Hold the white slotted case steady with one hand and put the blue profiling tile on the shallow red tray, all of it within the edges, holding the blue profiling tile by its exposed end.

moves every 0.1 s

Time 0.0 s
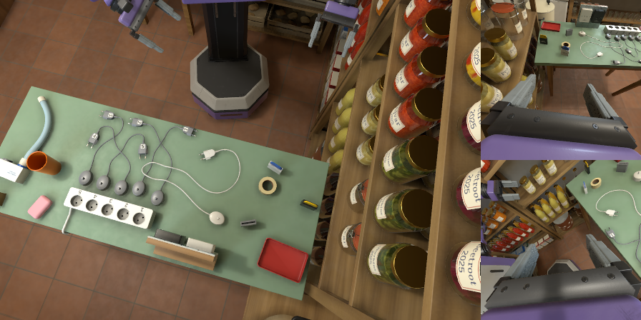C575 R449683395574564479450531419094e358677466 L566699393472559424408507539094e618704501

R500500500500500500460 L500500500500500500490
R499502499500501501460 L493501497501501499500
R497505497501502502460 L483503492503502498500
R495509495501504503474 L468505485505503496500
R492512493502505504500 L455507479507504495500
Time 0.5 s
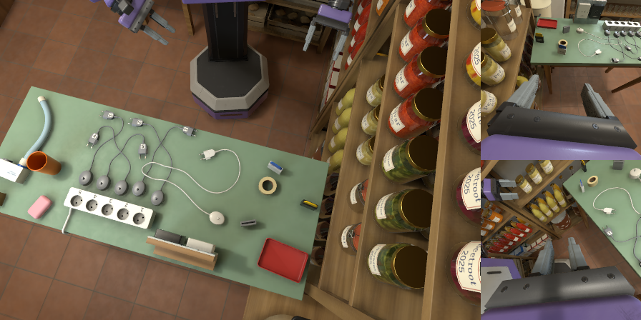C575 R448685394571566477446531421029e358677466 L559700389472563427409508541084e618698496

R491515492502506505500 L446508476508505494500
R490516491502507506500 L443509475509505494500
R491516491502507506500 L442509475509506494500
R491515492502507506500 L442510476509506495500
R491515492502507506500 L442509477508506495500
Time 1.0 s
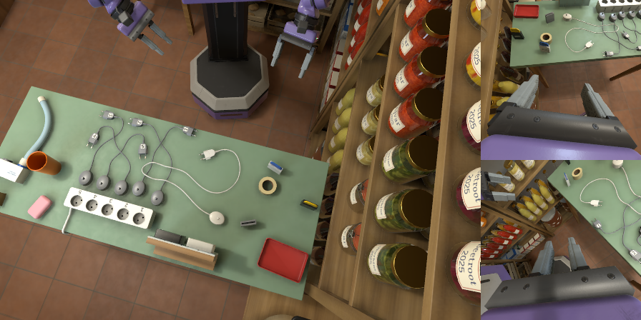C575 R444692390563573473436528429029e358677466 L533704378473575440414509550084e609676472

R490515492502507506500 L442510477508506495500
R490515492502507506500 L442510478509507496500
R490515492501507506500 L441510479509507497500
R490515492501507505500 L441511479509508497500
R490515492501507505500 L440511480508508498500
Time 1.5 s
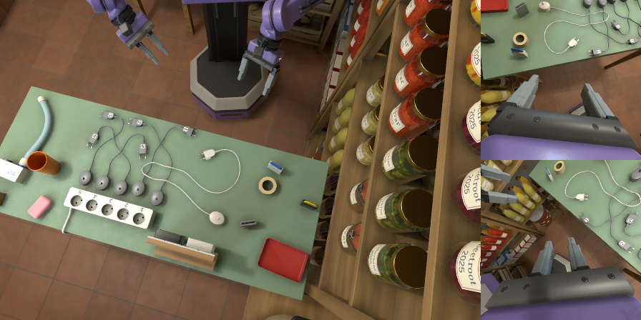C575 R440699386553579468426524437029e358677465 L507709368473585454421507561084e588665450

R490515492501508505500 L440511482508509499500
R490515492501508506500 L440512483508509500500
R491515492501508506500 L439513485508510501500
R491514492501507506500 L439515487507510502500
R491514492501507505500 L438517490506512505500
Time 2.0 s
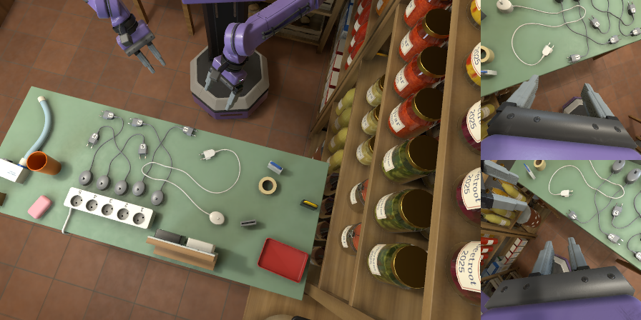C575 R435706382542584464417518446029e359676465 L480716361467590470431498572084e563668434

R490515492501508505500 L438519493504513508500
R491515492501508505500 L441519498501514512500
R492515492500508506500 L448519503498514515500
R492515492500507505500 L458519506495514516500
R493514492500507505500 L466517508493513517500
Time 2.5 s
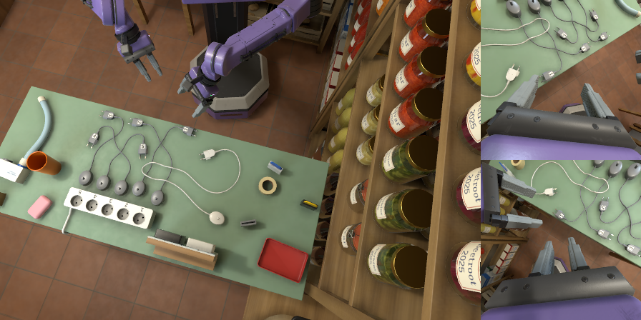C575 R431712379531586461411512456029e360675463 L457724361448583479447488584084e550681427

R493515492500508505500 L473515510491512517500
R492515492500508505500 L478514511489511518500
R493515492500508505500 L482513511488510517500
R493515492500508505500 L485512511488510517500
R494514492500507505500 L488510511488509515500
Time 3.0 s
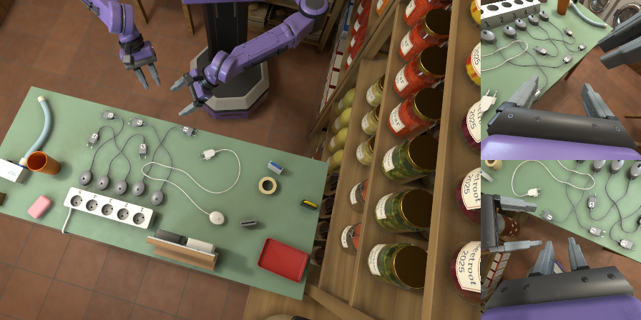C575 R428720375518589458405505469029e361673461 L446731366424561479468492594084e557695425

R495512493500506505500 L490509509489507514500
R496510495499505504500 L493507507491505511500
R498507497499504503500 L495505505493504508500
R498504498 L497503504
L498501502498501502500
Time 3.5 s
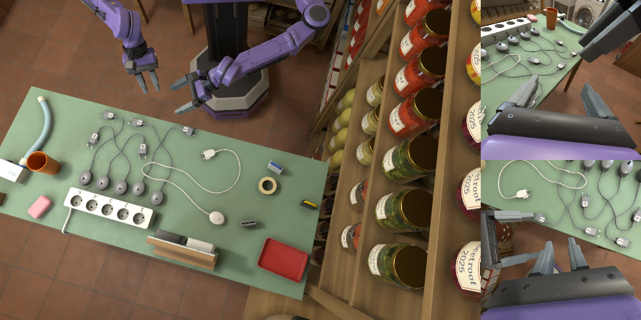C575 R426724373511589456403500475029e363671459 L443733369415548478475500597084e561705426

hold
hold
hold
B503500496
B512500485
B523499469
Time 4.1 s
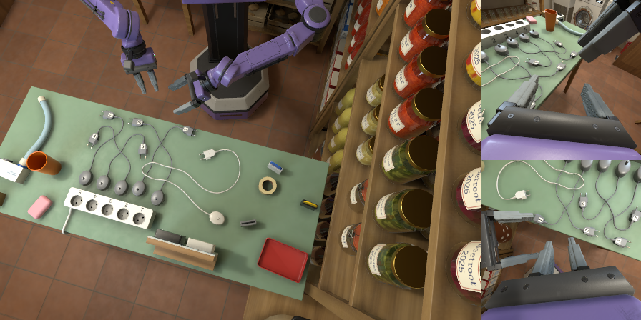C575 R424723372511589456403500476029e362671459 L441733368414547479476500597084e560706423

L498502497 B534499454
R498503497 L497503497 B542498444
R498502499 B549497435
B553497429
R498500501 L498500501 B554496429
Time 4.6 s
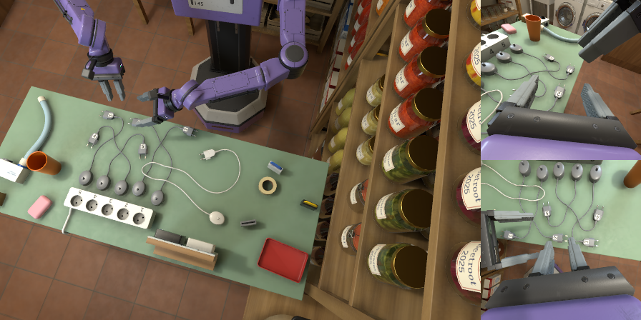C575 R394724365501589455400500498029e353672463 L410733357412547498498500600084e538706385

B553496430
R499500501500501500500 B549497436
R500499501 B542498446
L502499501 B533498456
R503498501500500500500 B523499469
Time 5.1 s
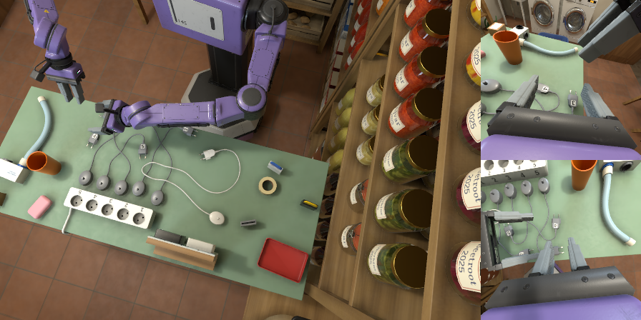C575 R362724364490589456402500521029e344671469 L375734353414547518520500598084e506706352

B511499486
R503499500 L503498500 B503499500
R503498501 B499499509
B499499517
B500499525
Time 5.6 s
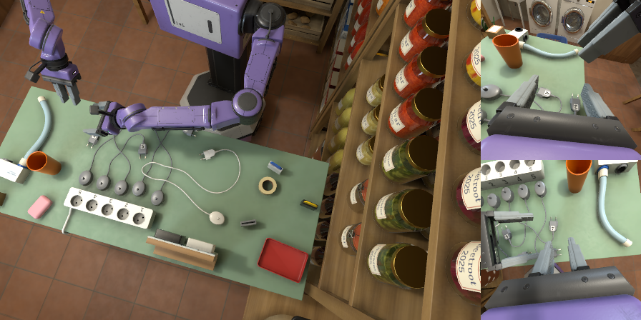C575 R361724362490589456402500522029e343671466 L374733351414547518521500598084e506706349

R500500498500499500500 L500501499 B500499534
R501500498 B500499542
B500499549
L502499500 B500499556
B500499562
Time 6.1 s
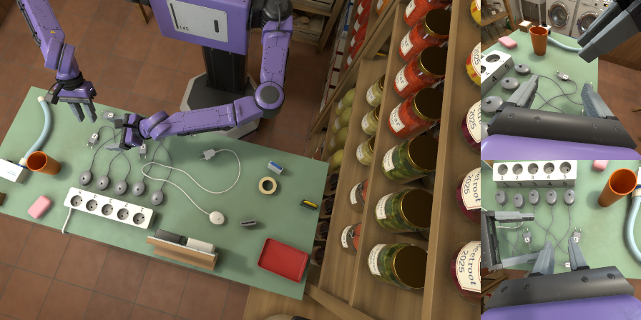C575 R377724346497589455400500506029e344671444 L391734337412547505506500600084e524706356

L501500499 B500499567
R501500500 B500499571
B501499576
B501499579
R501500499 L501500500 B500499582
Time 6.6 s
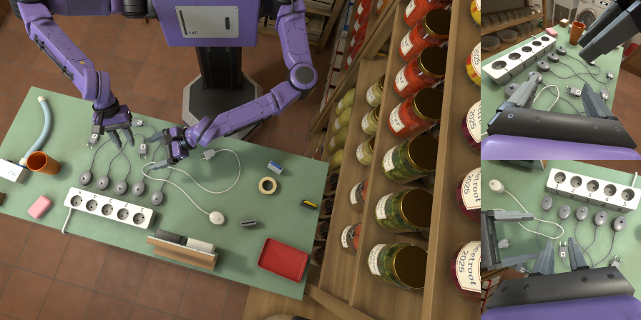C575 R414724323511589456403500477029e353671410 L431734319414547480477500597084e550706374

B500499583
B501499583
B501499583
B501499583
B501499581
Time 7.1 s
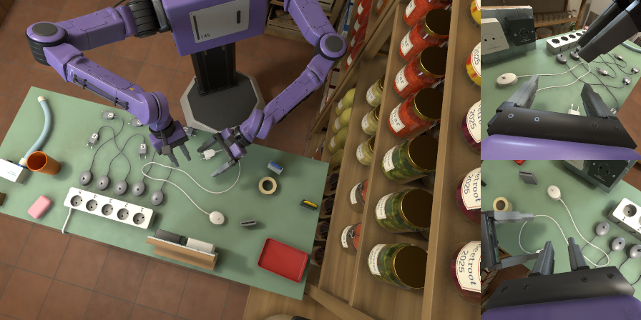C575 R455724312522589461413500450029e374671375 L472734313423547457451500587084e573706401

R500499501 B501499577
B501499574
B501499570
B501499565
R499500500 B501499558
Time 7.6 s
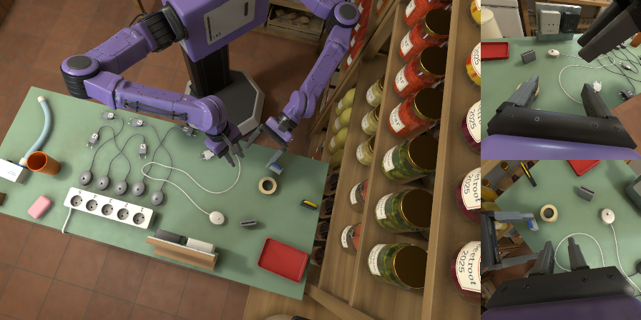C575 R500724313533589469432500427029e401671352 L516734319440547436427500568084e585706430

L499499500 B501499552
B500499545
B500499538
L499500500 B501499530
R499500500 B501499522
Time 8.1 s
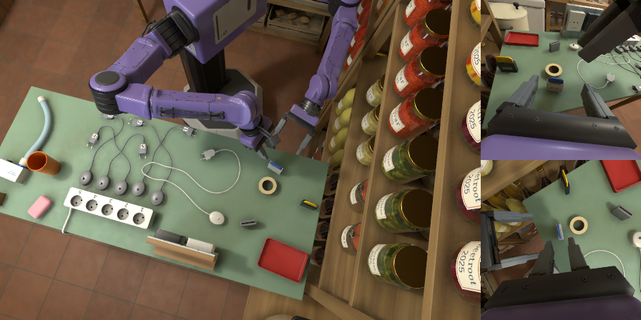C575 R523724320538589475444500417029e419671342 L538733328451547427417500556084e588706449

R499500499 B501499514
R498500500 L498500499
R498499500
hold
hold
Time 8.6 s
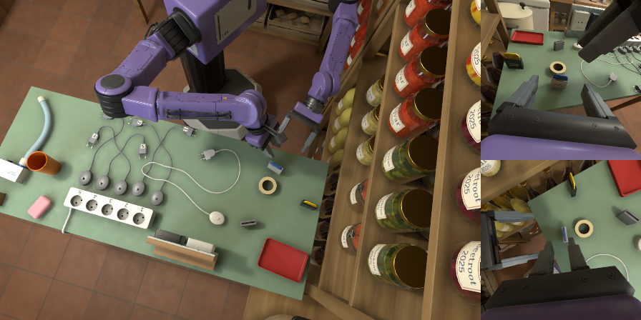C575 R526724320538589476447500415029e421671340 L541734329453547426416500554084e588706451

hold
R499508499 L500509500499500501500 B500500500
R497516498500501501500 L499518500497501502500
R496524497501502501500 L498527500496501502500
R496526497501502502500 L498528499496501503500
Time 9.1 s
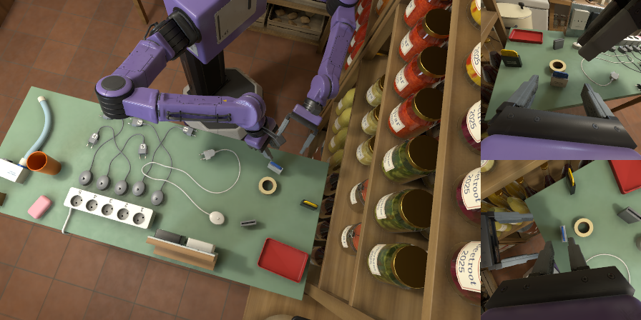C575 R525727320538589476446500416029e421673340 L540737329452545425416500554084e588711452

R497522497 L498525498497501502500
R498516498 L497518497497501502500
R499509499
hold
L500500500
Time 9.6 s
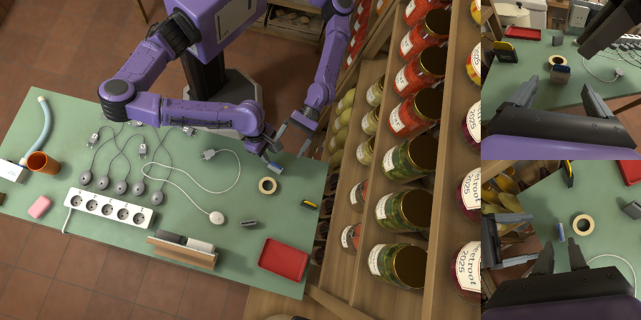C575 R524735319536590476445500417029e422674339 L539746328449540424417500555084e586718452

hold
hold
R503506499501501500500 L496506494
R506513497 L492512488500501500500
R509522494 L486519479
R510526493 L483521474
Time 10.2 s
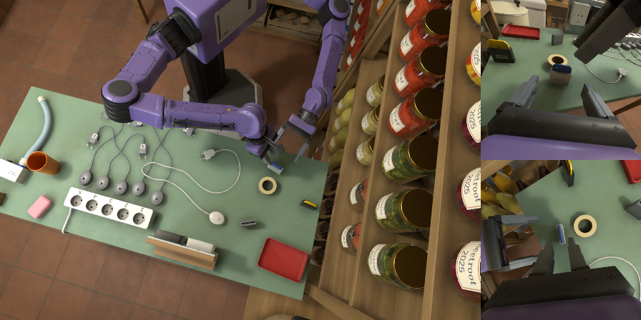C575 R526739318536590476444500417029e424675338 L537750324449540424417500556084e582721448

R509524494 L483518475
R507518495 L486513480
R506513497 L490508486
R504510498 L492506489
R503507499 L495504492
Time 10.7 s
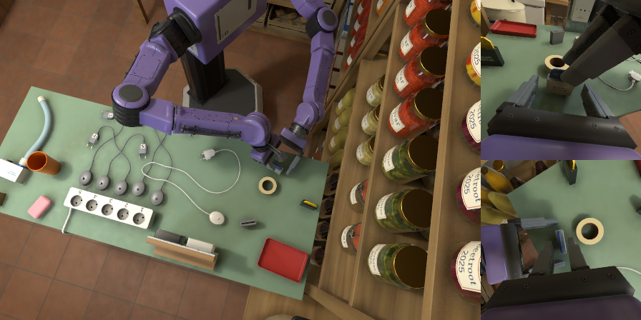C575 R530748316536590476444500417029e429676336 L531756315448540424417500556084e572725439

R502505499 L496503494
hold
hold
hold
L500500500500500500460
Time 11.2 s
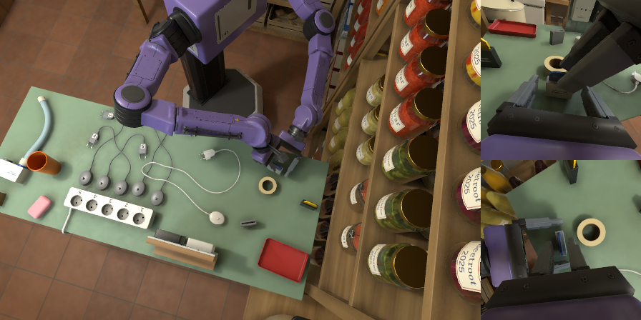C575 R530749315536590476444500417029e430676336 L530757314449540424417500556084e570725438

L500500500500500500460
L500500500500500500460
L500500500500500500460
R500500500500500500470 L500500500500500500490
L500500500500500500490
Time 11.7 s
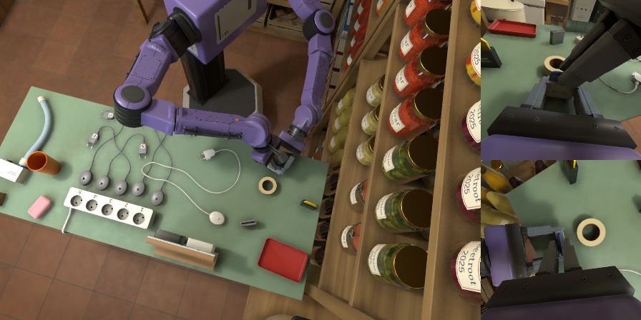C575 R530749315536590476444500417003e430676336 L530757314449540424417500556051e570725438

L500500501500500500490
R500500500
R500499500
R500497500
R500494500
R500489500
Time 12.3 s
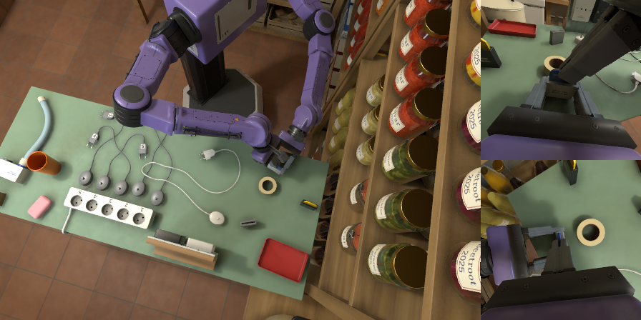C575 R530748315536590476444501417003e430676336 L530757314449540424417500556051e570725438

R500484500 L501500500
R500480500
R500478500
R500478500
R500479500
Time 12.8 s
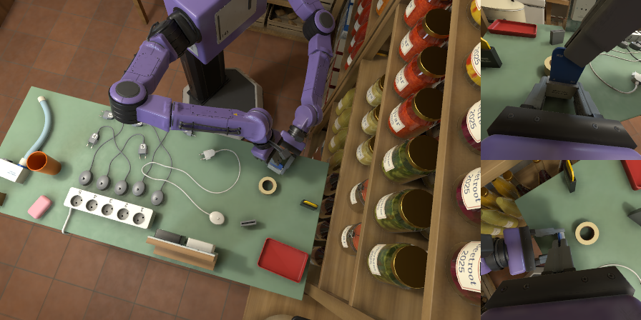C575 R530739315536590476444500417003e428674337 L530757314449540424417500556051e570725438

R500483500
R500488500
R500493500
hold
hold
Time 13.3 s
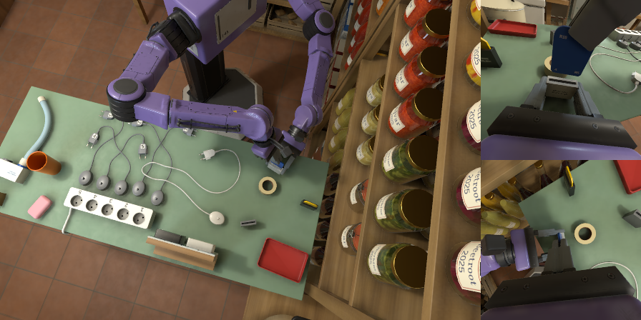C575 R530734315536590476444500417003e428672338 L530757314449540424417500556051e570725438

hold
R500499496497500501500
R500497489493499502500
R501498478488497503500
R501500468484496505500
R502504457482495506500
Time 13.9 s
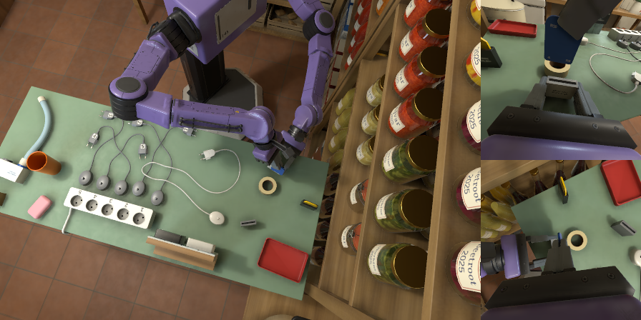C575 R530734310534589468446491416003e430671338 L530757314449540424417500556051e570725438

R501507449481495506500
R502510444482496507500
R501512442482496507500
R502513441483497507500
R502514441484497507500
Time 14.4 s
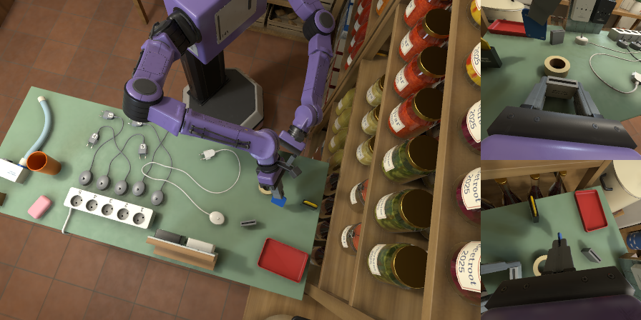C575 R531738284527579445455460420003e439671337 L530757314449540424417500556051e570725438

R502515442484497507500
R501516443484497508500
R501515448485497508500
R501513456487498507500
R501510467490499505500
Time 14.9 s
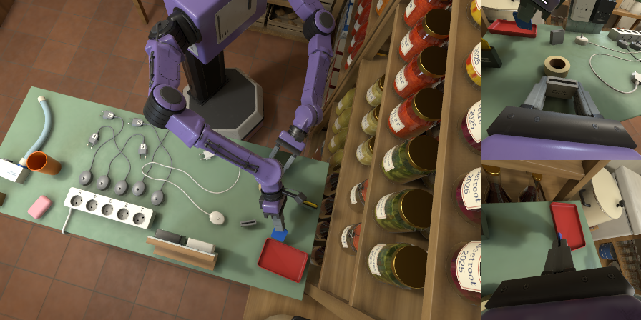C575 R532745259521568430465438430003e452677335 L530757314449540424417500556051e570725438

R501507478493499503500
R500504488496499502500
hold
hold
hold
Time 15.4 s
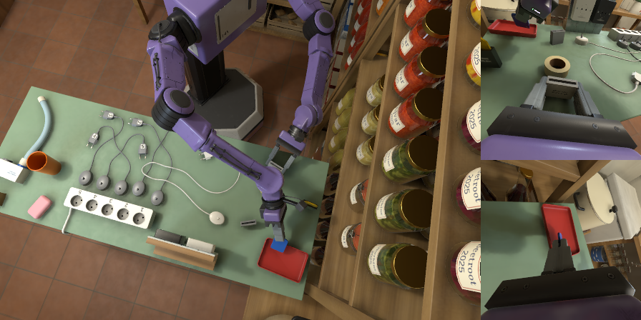C575 R532747253519564426468432434003e455679335 L530757314449540424417500556051e570725438

R500500492497500502500
R500501483494500504500
R500506472491499506500
R501510468489499507500
R500513473490499507500
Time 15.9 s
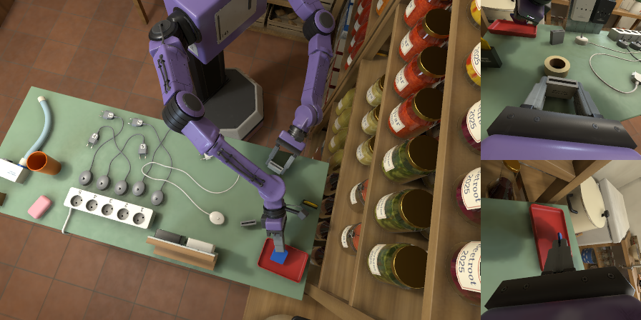C575 R532749245516558420473425440003e461684335 L530757314449540424417500556051e570725438

R500512482492500506500
R500509490494500504500
R500507495496500503500
R500505498497500502500
R500504500
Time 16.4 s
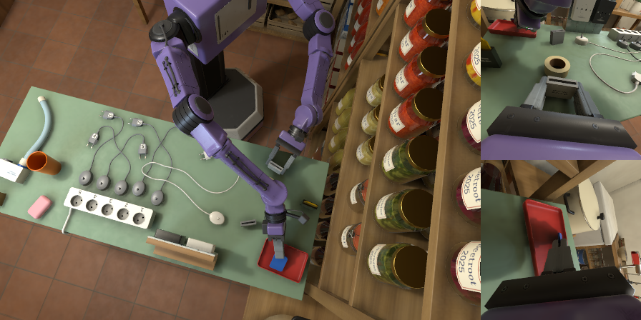C575 R532754240512551415479418447003e467690336 L530757314449540424417500556051e570725438

hold
hold
hold
R500499500500500500527
hold
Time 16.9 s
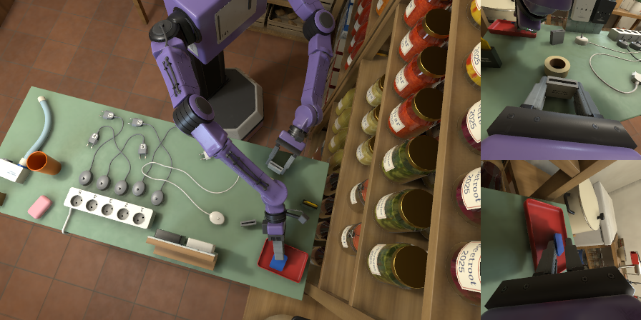C575 R532754240512551415479418448020e467690336 L530757314449540424417500556051e570725438

R501498502
R502498506
R503497509
R503495511 L500500500500500500533
R502491512
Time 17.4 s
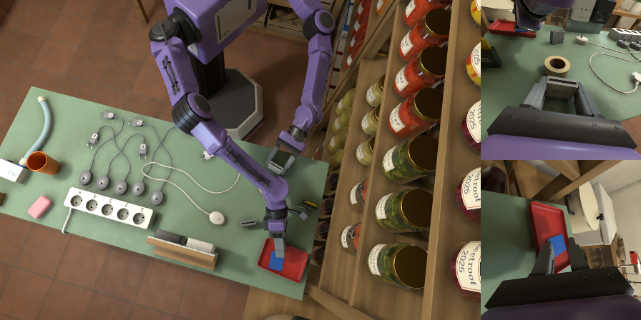C575 R533752243512551415479417448030e467688336 L530757314449540424417500556069e570725438

R500487514
R498480517
R497473521 L500499501
R497463524 L503496505
R496457525 L506492510
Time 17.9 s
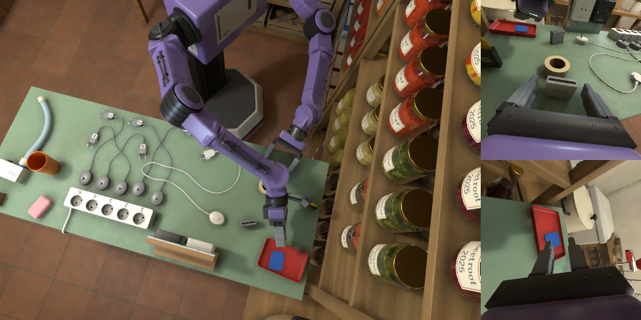C575 R532741251512551415479417448030e461677337 L531756314449540424417500556084e571725438

R497460522 L511487516
R497469517 L514482522
R499482509 L518476526
L519471528
L519465528
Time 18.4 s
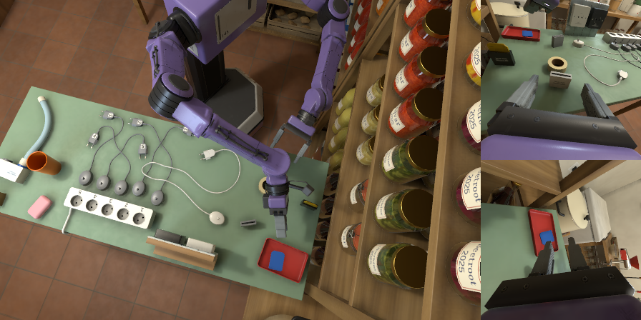C575 R531731257512551415479418448030e456669339 L538746325449540424417500556084e583720448

L518463527
L514466521
L509473515
L504484508
L502493503
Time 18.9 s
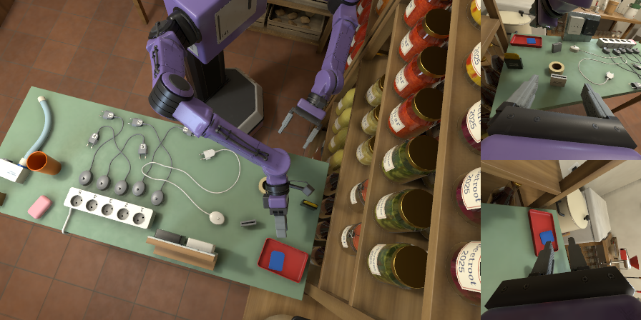C575 R531731257512551415479418448030e456669339 L543734333449540424417500556084e590713456

hold
hold
hold
hold
hold
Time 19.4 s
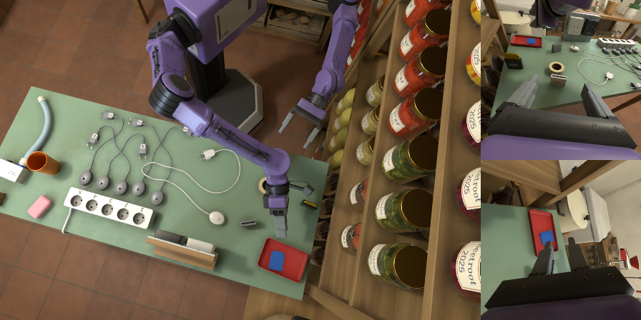C575 R531731257512551415479418448030e456669339 L543734333449540424417500556084e591713456

hold
hold
hold
hold
hold
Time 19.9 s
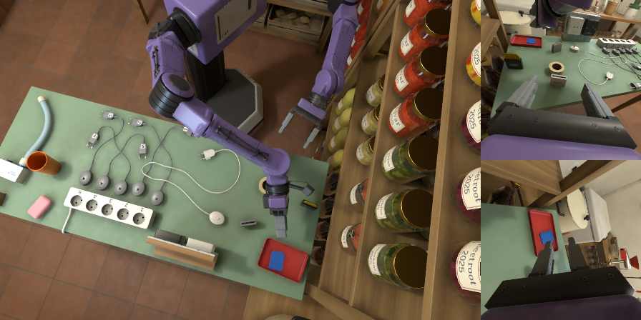C575 R531731257512551415479418448030e456669339 L543734333449540424417500556084e591713456

done
